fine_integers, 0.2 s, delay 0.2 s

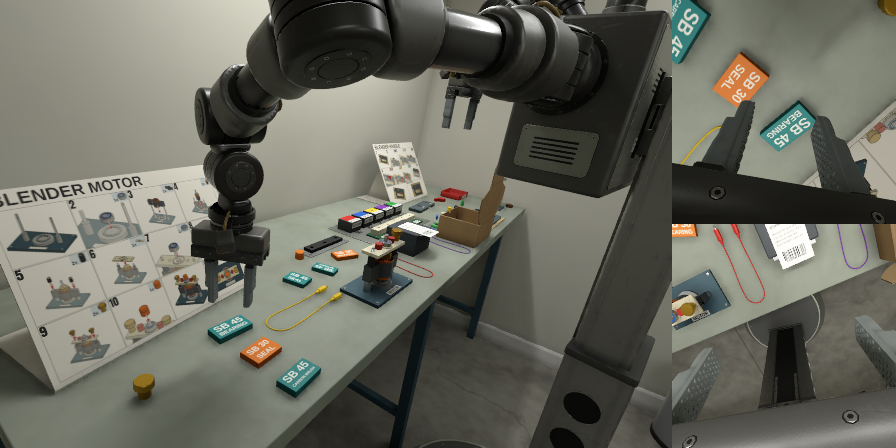R 376 -94 416, 0 0 -100, 0 -100 0, 110. L 330 611 120, 0 0 -100, 75 67 0, 48. Base. Camera -152 878 447, 66 -68 -32, -68 -72 11
37560,-9384,41577,-31410,11,7,11000,32969,61055,11985,12816,28677,-61,4769,0,0,0

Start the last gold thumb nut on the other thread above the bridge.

37558,-9383,41576,-31412,13,9,11000,32237,71354,9010,6771,30696,-1,4768,0,0,-5
